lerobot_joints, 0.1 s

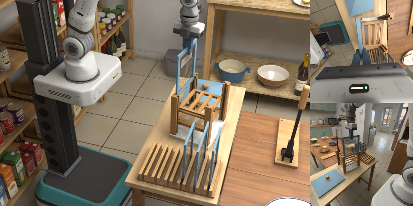R joints -5 15 97 0 69 -80, 555 42 381, 0 -1 -100, 100 -8 0, 8. Torso joints 538. Camera 1003 -1265 1122, -33 74 -59, 91 41 0
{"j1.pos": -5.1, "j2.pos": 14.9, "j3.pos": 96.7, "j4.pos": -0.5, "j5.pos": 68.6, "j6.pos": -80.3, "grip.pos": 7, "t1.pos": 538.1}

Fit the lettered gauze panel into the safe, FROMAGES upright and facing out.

{"j1.pos": -5.1, "j2.pos": 16.9, "j3.pos": 100.9, "j4.pos": -0.5, "j5.pos": 62.4, "j6.pos": -80.2, "grip.pos": 0, "t1.pos": 538.1}
